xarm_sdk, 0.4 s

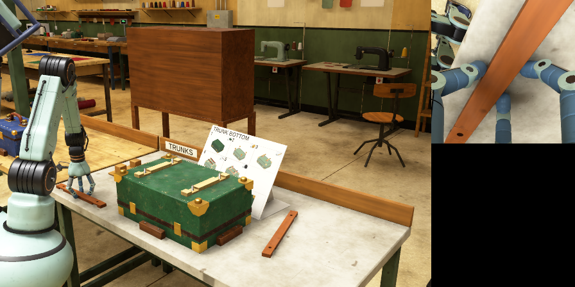R 259 231 15, 0 0 -100, 100 3 0, 41, tips 0 -29 147, 25 15 147, -24 15 147. Base. Camera -615 -1316 774, 71 63 -31, 66 -75 -1
arm.set_servo_cartesian([259.1, 230.7, 15.2, -179.8, 0.2, 91.6])
arm.set_gripper_position(248)
arm.move_thumb(0.0, -28.9, 146.8)
arm.move_index(24.7, 14.9, 146.6)
arm.move_middle(-24.4, 14.7, 146.9)
base.move(0.0, 0.0, 0.0)

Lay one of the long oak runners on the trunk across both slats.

arm.set_servo_cartesian([259.2, 230.9, 14.8, -179.8, 0.1, 91.6])
arm.set_gripper_position(163)
arm.move_thumb(0.0, -22.1, 144.7)
arm.move_index(16.4, 9.1, 143.7)
arm.move_middle(-16.6, 9.2, 144.1)
